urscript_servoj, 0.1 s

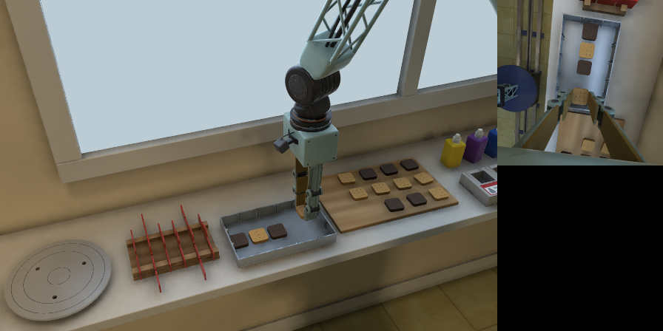R joints -21 38 117 -2 26 -68, 663 231 79, -1 -2 -100, 100 0 -1, 41. Torso joints 107. Camera -145 655 873, 76 -26 -60, -33 -94 -1
servoj([-0.3585, 0.6581, 2.0343, -0.0348, 0.4615, -1.1825])
rq_move(195)
set_torso([0.107])

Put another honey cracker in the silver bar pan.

servoj([-0.3816, 0.6741, 2.0218, 0.0010, 0.4459, -1.1828])
rq_move(199)
